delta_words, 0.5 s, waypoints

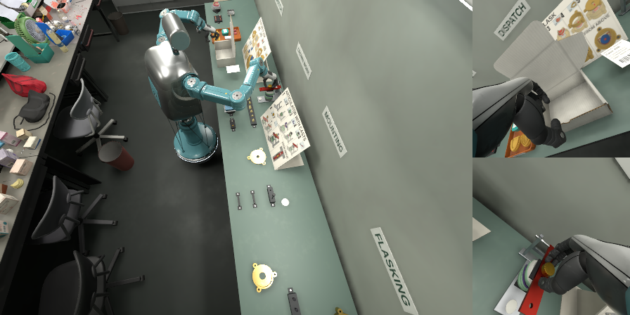R 200 1031 1070, -1 100 0, 100 1 5, 33, tips 15 23 124, 24 71 126, 7 71 125. L -222 995 1529, 1 100 0, -93 1 -37, 24, tips 16 -20 106, 16 -74 107, 6 -43 74. Base. Camera 1168, -3 90 44, 100 3 0

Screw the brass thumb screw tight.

R right 1 near 1 ccw 56 open 1t500500500i500500500m500500501 L right 1 open 1t500500500i500500500m500500500 B500499500
